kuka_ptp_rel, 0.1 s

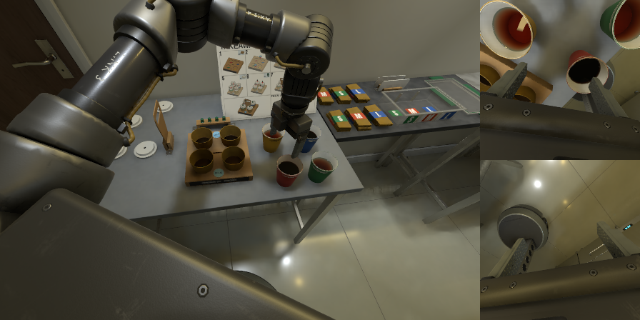R joints -1 131 -5 125 -60 30 131, 337 -507 1060, 0 0 -100, 0 -100 0, 110. L joints 108 5 -112 87 -71 19 -46, 546 62 936, 0 0 -100, -61 -79 0, 98. Torso joints 691. Base. Head 23 53. Camera 119 29 1379, 56 24 -80, 39 -92 0

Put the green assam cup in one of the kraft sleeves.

R: PTP_REL {A1 -0.06, A2 0.05, A3 0.10, A4 0.04, A5 0.02, A6 0.01, A7 0.10}
L: PTP_REL {A1 -0.01, A2 0.06, A3 -0.01, A4 0.01, A5 0.02, A6 -0.01, A7 -0.05}
SET_base({forward 0.0, left 0.0, turn_left -2.48})
